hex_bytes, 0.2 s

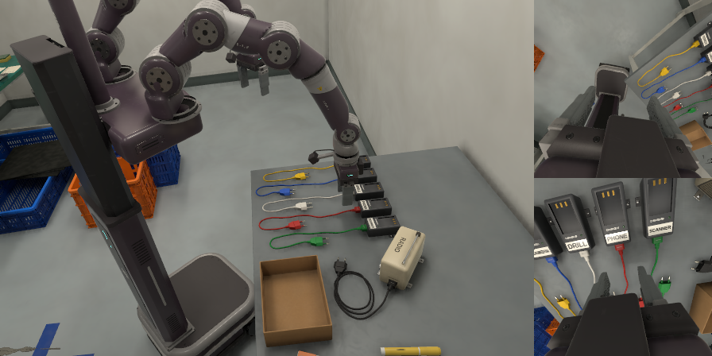R 148 742 860, -1 100 0, 5 0 -100, 52. L -100 534 1204, 0 100 0, 67 0 -74, 94. Camera 1605, -7 61 79, 99 11 0

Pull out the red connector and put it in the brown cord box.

82D7FF86780080080072F800800800800800800000
